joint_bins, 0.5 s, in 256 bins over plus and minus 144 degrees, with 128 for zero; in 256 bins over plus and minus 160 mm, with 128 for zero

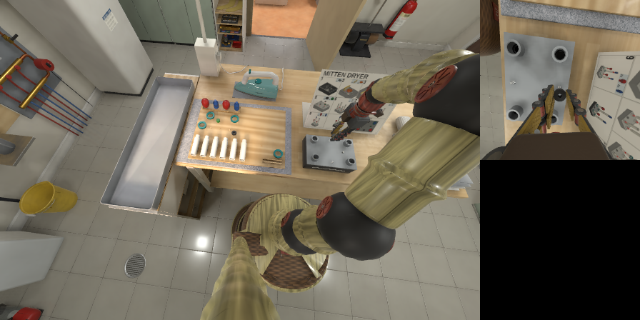R joints 30 5 29 99 0 47 -125, 478 -252 114, 0 0 -100, 100 10 0, 26. Torso joints 214. Base. Camera 34 192 795, 38 2 -92, 6 -100 0

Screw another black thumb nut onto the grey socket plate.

128 128 128 128 128 127 126 3 128 128 128 128
